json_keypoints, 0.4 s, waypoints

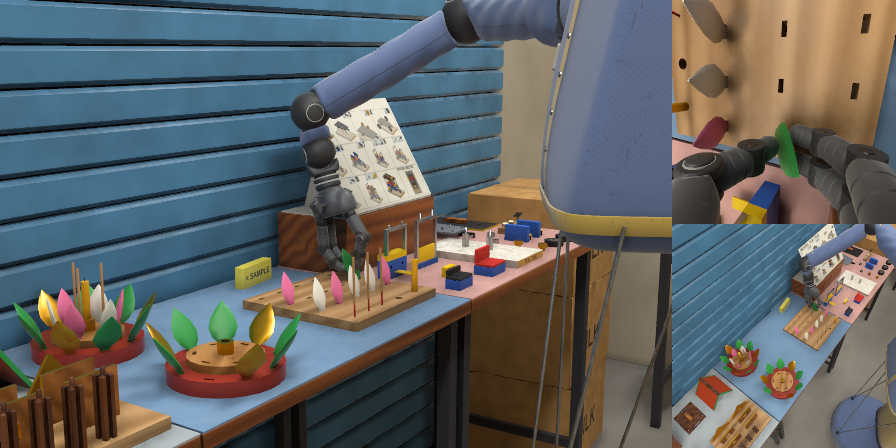R 561 -589 38, -29 15 -94, 85 -41 -33, 9, tips 0 -16 176, 15 14 178, -15 15 178. Base. Camera 274 1370 503, 16 -97 -19, -99 -16 -1
{"arm": {"points": [596.2, -606.9, 150.9, 548.7, -583.4, 42.2, 573.0, -595.2, 32.8], "thumb": [0.0, -16.4, 176.2], "index": [15.2, 14.3, 177.8], "middle": [-15.2, 15.2, 177.6]}, "base": [0.0, 0.0, 0.000]}

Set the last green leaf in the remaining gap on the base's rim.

{"arm": {"points": [595.5, -606.5, 150.6, 550.6, -584.2, 41.0, 570.1, -593.7, 33.4], "thumb": [0.0, -16.1, 176.5], "index": [15.2, 10.8, 178.4], "middle": [-15.2, 9.7, 177.9]}}
